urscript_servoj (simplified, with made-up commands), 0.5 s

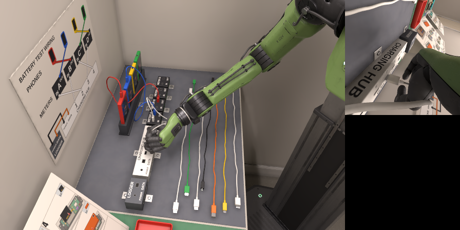R joints -19 30 97 -7 -53, 471 -367 70, 73 -60 -34, 60 79 -10, 7, tips 17 31 106, 18 63 108, 6 44 74, -10 40 66. Torso joints 819. Base. Camera 703 194 824, -36 -59 -73, -85 52 0
servoj([-0.3347, 0.5161, 1.6884, -0.1185, -0.9198])
rq_move(236)
set_thumb([0.017, 0.031, 0.106])
set_index([0.018, 0.063, 0.108])
set_middle([0.006, 0.044, 0.074])
set_ring([-0.010, 0.040, 0.066])
set_torso([0.819])
set_base([0.000, 0.000, 0.0000])

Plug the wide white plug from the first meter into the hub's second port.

rq_move(254)
set_thumb([0.017, 0.036, 0.106])
set_index([0.019, 0.054, 0.108])
set_base([0.000, 0.000, -0.0002])
